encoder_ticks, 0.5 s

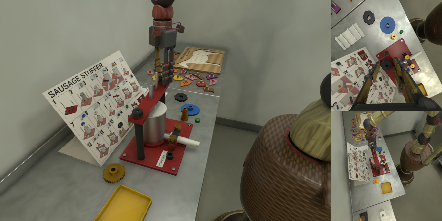R joints -5 7 27 91 0 55 -69, 578 50 230, -1 -1 -100, -97 26 0, 43. Torso joints 261. Camera 185 618 560, 45 -68 -58, -83 -56 2
1988,2126,2357,3089,2043,2670,1259,43,261

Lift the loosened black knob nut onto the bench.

1990,2128,2357,3086,2048,2675,2057,43,261
